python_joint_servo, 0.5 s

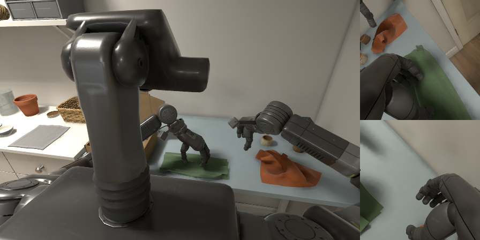R joints 81 61 -62 122 56 -71 46, 524 -215 122, 17 4 -99, 96 23 17, 48, tips 15 15 124, 21 79 125, 4 78 125, -13 79 122, -27 81 109. L joints 68 14 -50 89 78 -86 -35, 482 -35 33, 0 0 -100, 9 100 0, 48, tips 15 -15 125, 21 -78 125, 4 -78 126, -13 -79 122, -28 -81 109. Torso joints 190. Base. Camera -103 -110 567, 85 18 -50, 18 -98 -4
right.servo_j([1.419, 1.058, -1.081, 2.122, 0.982, -1.246, 0.807])
right.gripper.move(0.048)
right.move_thumb(0.015, 0.015, 0.124)
right.move_index(0.021, 0.079, 0.125)
right.move_middle(0.004, 0.078, 0.125)
right.move_ring(-0.013, 0.079, 0.122)
right.move_little(-0.027, 0.081, 0.109)
left.servo_j([1.182, 0.245, -0.880, 1.550, 1.362, -1.507, -0.610])
left.gripper.move(0.048)
left.move_thumb(0.015, -0.015, 0.125)
left.move_index(0.021, -0.078, 0.125)
left.move_middle(0.004, -0.078, 0.126)
left.move_ring(-0.013, -0.079, 0.122)
left.move_little(-0.028, -0.081, 0.109)
torso.move(0.190)
base.move(0.000, 0.000, 0.000)

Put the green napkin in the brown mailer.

right.servo_j([1.419, 1.057, -1.082, 2.118, 0.982, -1.245, 0.805])
right.move_thumb(0.015, 0.015, 0.125)
right.move_index(0.021, 0.078, 0.126)
left.servo_j([1.142, 0.251, -0.893, 1.541, 1.338, -1.467, -0.643])
left.move_thumb(0.015, -0.015, 0.124)
left.move_middle(0.004, -0.078, 0.127)
left.move_little(-0.027, -0.081, 0.109)
